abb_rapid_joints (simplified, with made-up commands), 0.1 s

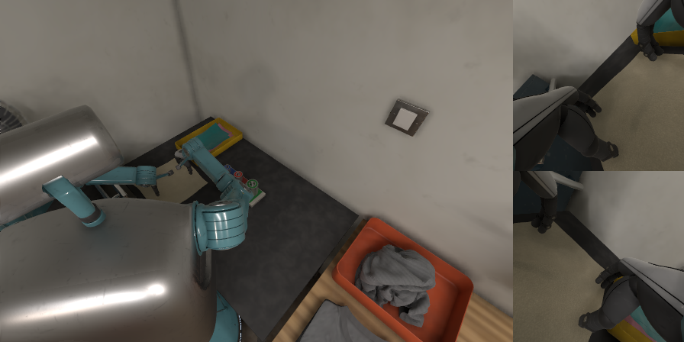R joints 50 12 -42 76 35 -64 1, 592 -55 37, 1 1 -100, 81 59 1, 65, tips 15 7 124, 21 87 126, 4 87 125. L joints 81 16 -104 98 39 -96 124, 489 85 36, 1 1 -100, -82 -58 -2, 66, tips 15 -6 125, 21 -87 126, 4 -87 125. Torso joints 305. Base. Camera -204 -274 903, 64 -10 -76, -15 -99 1
T_ROB_R: MoveAbsJ [49.5,11.8,-42.0,75.6,34.7,-64.1,0.8], v10, fine, tool0;
T_ROB_R: g_MoveTo 65.3;
T_ROB_R: Set_thumb [15.0,6.6,124.4];
T_ROB_R: Set_index [21.0,86.9,125.6];
T_ROB_R: Set_middle [4.1,87.0,125.5];
T_ROB_L: MoveAbsJ [80.7,16.3,-103.9,98.1,39.3,-95.9,124.4], v10, fine, tool0;
T_ROB_L: g_MoveTo 66.4;
T_ROB_L: Set_thumb [14.5,-5.8,124.9];
T_ROB_L: Set_index [20.9,-87.2,125.7];
T_ROB_L: Set_middle [3.8,-87.2,125.2];
Set_torso [304.8];
Set_base [0.0,0.0,0.0];

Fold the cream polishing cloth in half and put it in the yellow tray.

T_ROB_R: MoveAbsJ [48.8,11.6,-42.2,74.9,34.4,-62.9,0.5], v50, fine, tool0;
T_ROB_R: g_MoveTo 65.5;
T_ROB_R: Set_thumb [15.0,6.6,124.3];
T_ROB_R: Set_index [20.9,86.7,125.5];
T_ROB_R: Set_middle [4.1,86.5,125.4];
T_ROB_L: MoveAbsJ [79.8,16.3,-104.4,97.5,38.3,-95.1,124.7], v50, fine, tool0;
T_ROB_L: g_MoveTo 66.0;
T_ROB_L: Set_thumb [14.6,-5.9,124.9];
T_ROB_L: Set_index [20.9,-87.4,125.7];
T_ROB_L: Set_middle [3.9,-87.4,125.2];
Set_base [0.1,0.1,0.0];
